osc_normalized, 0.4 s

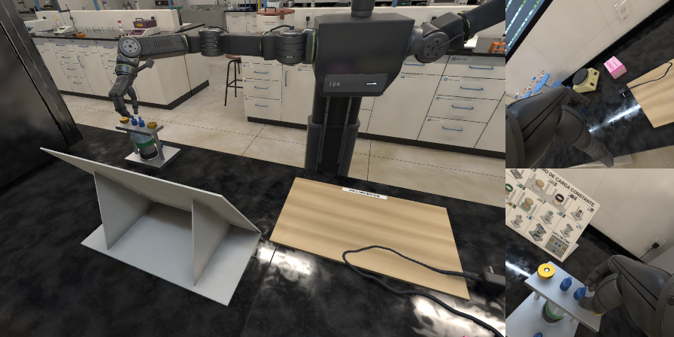R 260 -726 1084, 10 15 -98, 95 -30 5, 18, tips 11 23 105, 16 55 106, 4 52 105, -9 36 48, -19 35 43. L 444 290 1239, 0 0 -100, -100 0 0, 81, tips 13 10 103, 18 -89 104, 3 -90 105, -11 -90 102, -24 -88 86. Base. Camera 993 -233 1424, -79 -11 -60, -11 99 -5

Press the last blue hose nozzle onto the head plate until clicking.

[-0.343, 0.108, 0.124, -0.056, -0.227, -0.005, -0.26, 0.013, -0.078, 0.000, 0.021, 0.078, 0.001, 0.006, 0.092, 0.000, 0.007, -0.016, 0.024, 0.007, -0.018, 0.031, -0.005, 0.001, 0.001, 0.000, 0.000, 0.000, -1.00, 0.000, 0.000, 0.000, 0.000, 0.000, 0.000, 0.000, 0.000, 0.000, 0.000, 0.000, 0.000, 0.000, 0.000, 0.000, 0.000, 0.000, 0.000]
